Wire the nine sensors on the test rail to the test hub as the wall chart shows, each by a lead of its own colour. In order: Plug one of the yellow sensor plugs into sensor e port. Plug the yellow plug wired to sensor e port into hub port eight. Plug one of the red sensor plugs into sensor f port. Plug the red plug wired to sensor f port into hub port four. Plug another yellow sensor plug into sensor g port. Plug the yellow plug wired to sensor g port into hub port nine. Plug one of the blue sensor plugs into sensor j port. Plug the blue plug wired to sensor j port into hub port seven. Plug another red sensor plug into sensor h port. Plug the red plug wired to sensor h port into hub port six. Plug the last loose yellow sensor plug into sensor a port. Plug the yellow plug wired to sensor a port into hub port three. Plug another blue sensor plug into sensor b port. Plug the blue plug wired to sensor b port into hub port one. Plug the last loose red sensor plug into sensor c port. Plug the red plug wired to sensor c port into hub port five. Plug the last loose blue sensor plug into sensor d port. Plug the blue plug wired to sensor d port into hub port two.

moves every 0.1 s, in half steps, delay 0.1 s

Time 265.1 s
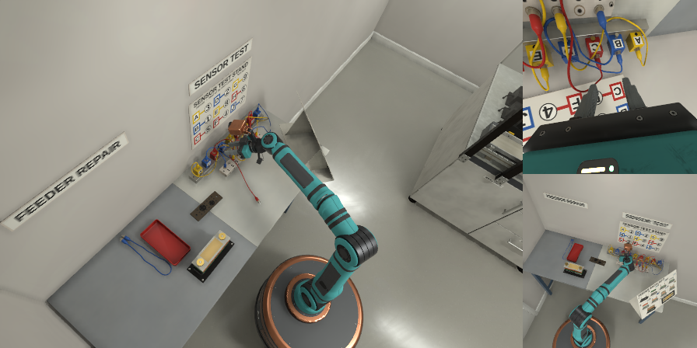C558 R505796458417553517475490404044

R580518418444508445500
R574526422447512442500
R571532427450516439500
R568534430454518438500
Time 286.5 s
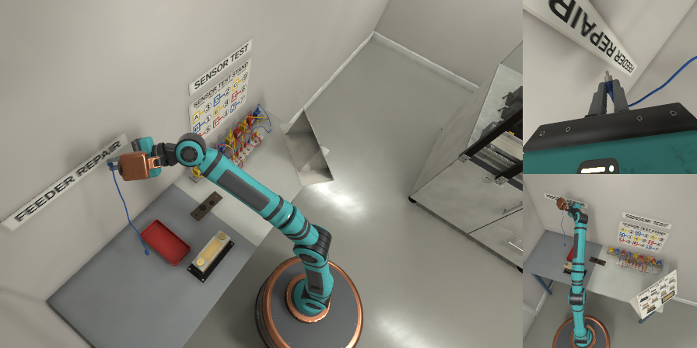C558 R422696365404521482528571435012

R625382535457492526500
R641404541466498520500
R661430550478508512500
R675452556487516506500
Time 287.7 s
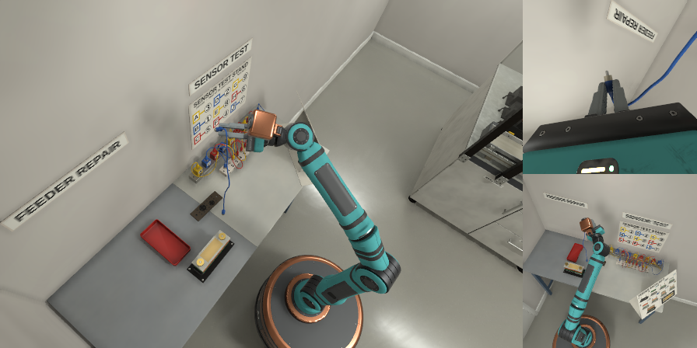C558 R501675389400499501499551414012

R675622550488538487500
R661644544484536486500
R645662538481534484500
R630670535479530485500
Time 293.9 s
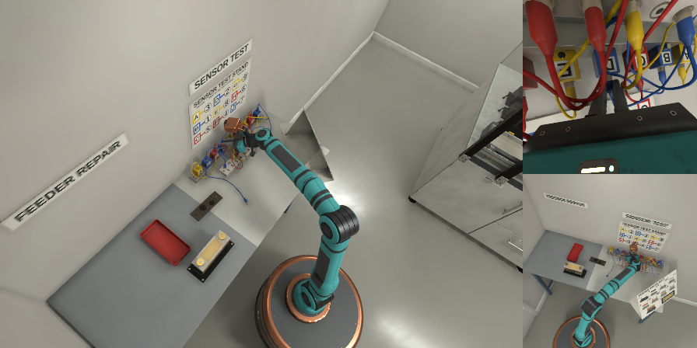C558 R499814479413547516482500402012

R505494497
R517478493
R530470490500500500500
R541462489
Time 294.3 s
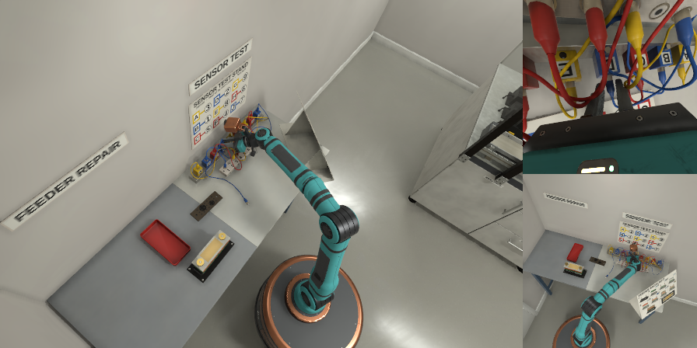C558 R499814479414549516482500402021

R555448481500500500500
R568434469499500496500
R583434449498504484500
R595446429494510471523
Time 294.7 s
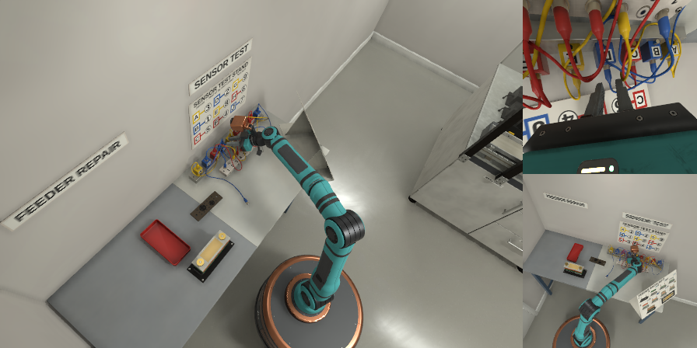C558 R508807477414549516482500402021

R599466415490516455500
R600484411487524443500
R598498409483528438500
R596506410480532435500
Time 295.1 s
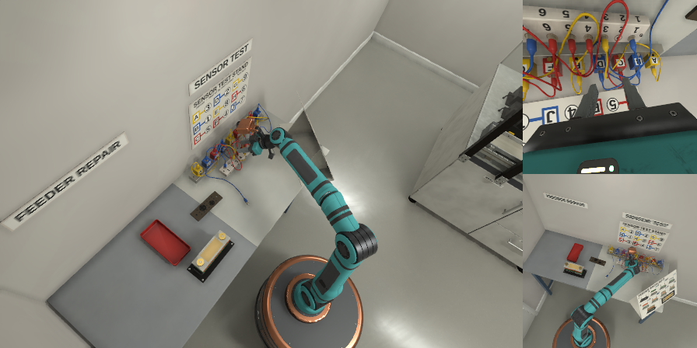C558 R522802465428567519474499403044

R593510407477532436500
R592512405474534434500
R589514399473534437500
R586516396471534437500
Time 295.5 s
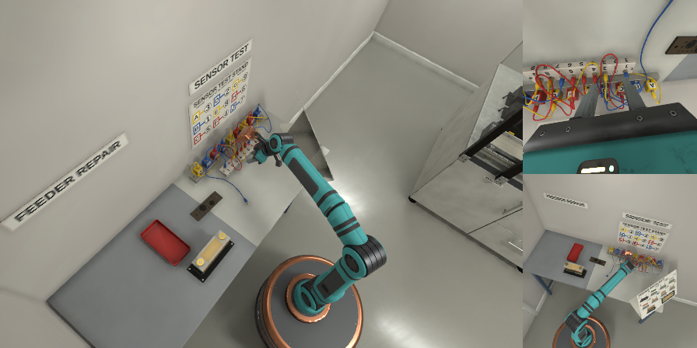C558 R536803451457588519458499409044

R580518389467534439500
R573520385463534440500
R559520381462532442500
R546522378460532444500
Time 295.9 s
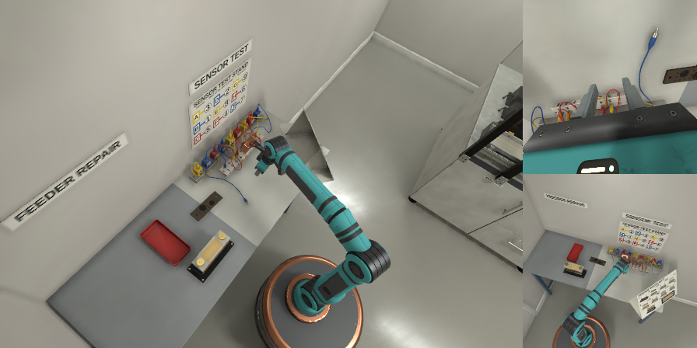C558 R547807435488599507443499418044

R521524387460530451500
R496526400461528455500
R463524425460528459500
R435526449460526461500
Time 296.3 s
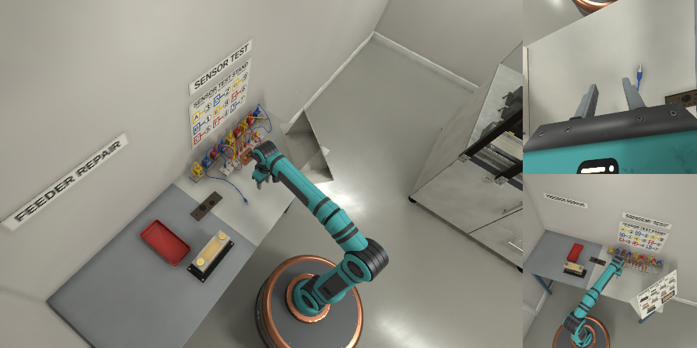C558 R551810418513598488430500428044

R409532477460526465500
R393542496463524471500
R402556504471518479500
R423564506482512488500
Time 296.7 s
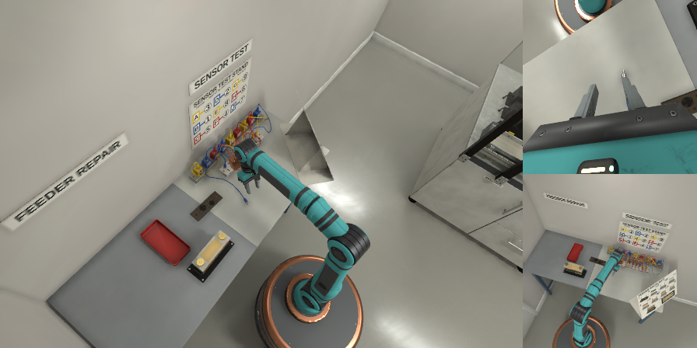C558 R538815415526591467421500438044

R454560500
R479546497
R493530496
R497516497
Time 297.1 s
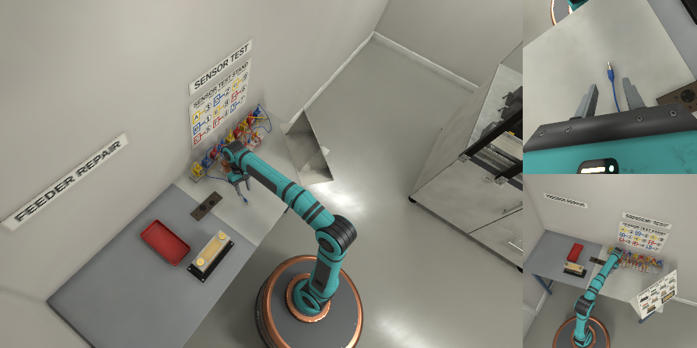C558 R530824415528587461419500441044

hold
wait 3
R502498499
hold
R502500501
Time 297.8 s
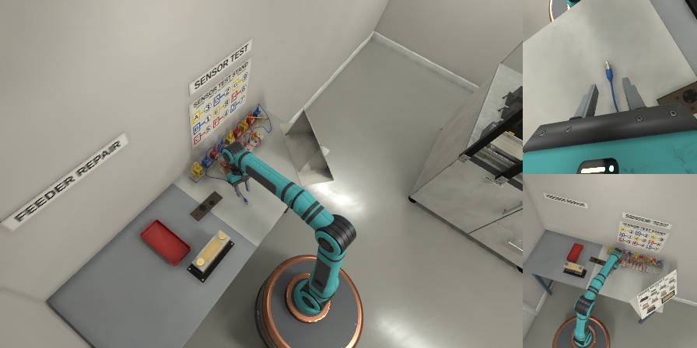C558 R530826415528588461419500441044

hold
hold
R502498499
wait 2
R509510487500500500483
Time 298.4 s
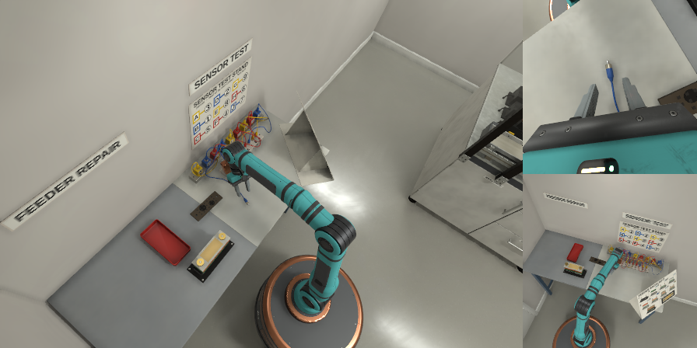C558 R530826415528588461419500441044

R517522477500498500500
R522532467
R524536467
R519534472
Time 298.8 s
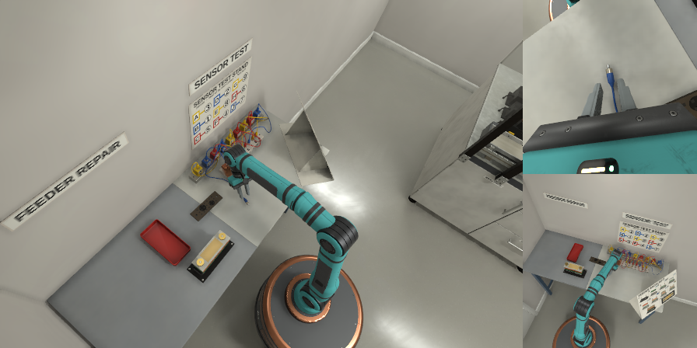C558 R532829413528587461419500441027

R515530479
R509524487
R504518493
hold
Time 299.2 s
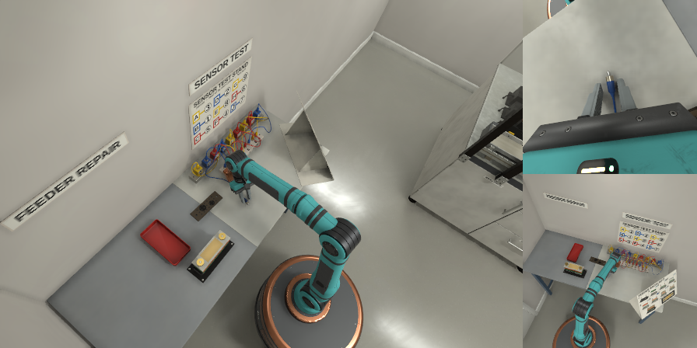C558 R534834410528587461419500441027

R501504498500500500473
hold
hold
hold
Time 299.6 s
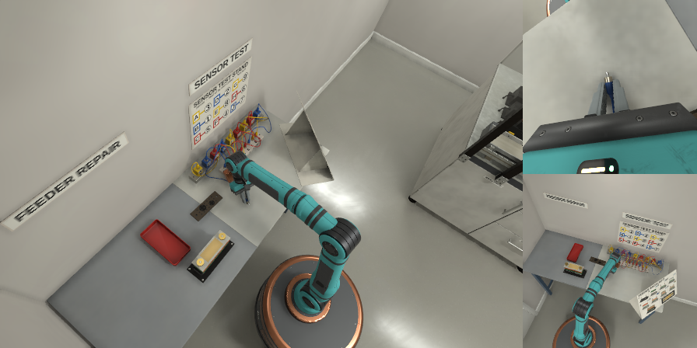C558 R534835409528587461419500441013

R502496499
R502484499502500501500
R506468498506500507500
R514448498511500518500
R525432500515500531500
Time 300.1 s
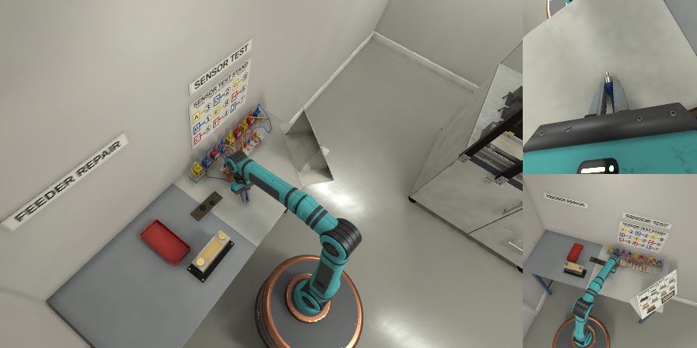C558 R534833410527588462420499441013

R536430503517500547500
R541436507518500559500
R543446515522500567500
R539452529527500569500
